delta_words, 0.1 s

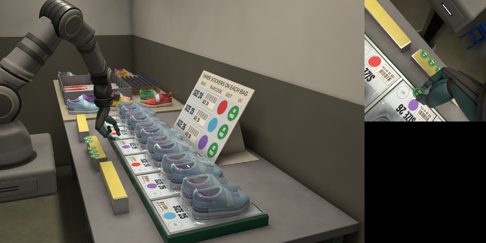R -234 443 1227, 58 78 23, -72 62 -30, 3, tips 13 28 104, 13 51 106, 5 37 62. Base. Camera 505, 0 30 95, 100 -1 0

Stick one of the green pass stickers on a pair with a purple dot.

R right 37 down 14 near 3 tipnear 4 tipleft 10 open 1t500500500m500500500 B500500500
